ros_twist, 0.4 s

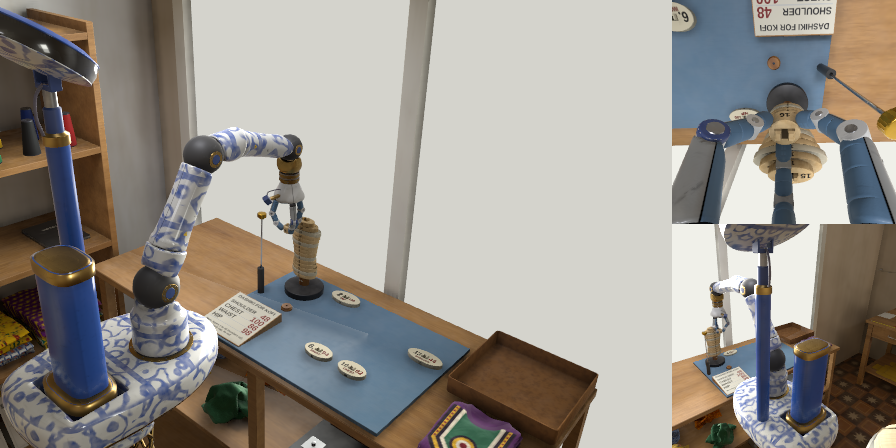R 549 20 1127, 1 0 -100, 52 86 1, 28, tips 0 -21 146, 20 11 146, -19 11 146. Base. Camera -711 -1166 1960, 71 56 -43, 64 -77 4

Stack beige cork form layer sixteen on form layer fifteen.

twist: {linear: {x: 0.180, y: 0.032, z: 0.083}, angular: {x: -0.02, y: -0.01, z: 0.06}}
gripper: {position: 0.013}
thumb: {thumb_x: 0.000, thumb_y: 0.000, thumb_z: 0.000}
index: {index_x: 0.000, index_y: 0.000, index_z: 0.000}
middle: {middle_x: 0.000, middle_y: 0.000, middle_z: 0.000}
cmd_vel: {linear: {x: 0.000, y: 0.000}, angular: {z: 0.000}}
